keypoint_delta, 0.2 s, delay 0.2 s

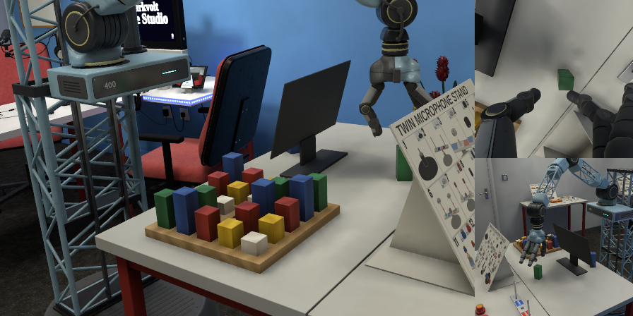R 352 366 1272, 0 100 0, 98 0 -18, 49, tips 0 -37 175, 30 125 157, 0 35 178, -30 125 157. Camera 1302, -2 31 95, 100 7 0

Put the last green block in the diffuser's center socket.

R528518504497500497506498501t500500500i500500500m500500500r500500500
